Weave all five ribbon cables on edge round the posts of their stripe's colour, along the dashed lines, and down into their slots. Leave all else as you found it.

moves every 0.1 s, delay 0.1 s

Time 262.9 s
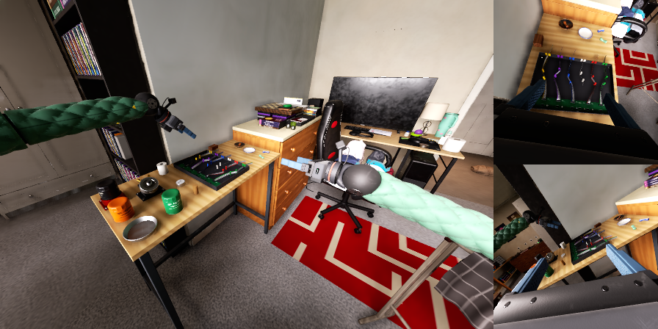C528 R540570383427507568567530568110e683597280 L427568449547573549573499432110e340534310

hold
hold
hold
hold
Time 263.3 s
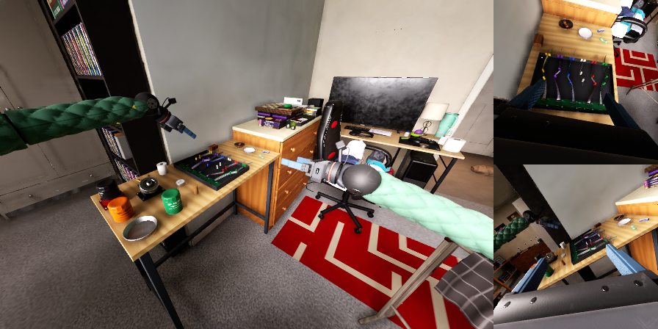C528 R540570383427507568567530568110e683597280 L427568449547573549573499432110e340534310

done
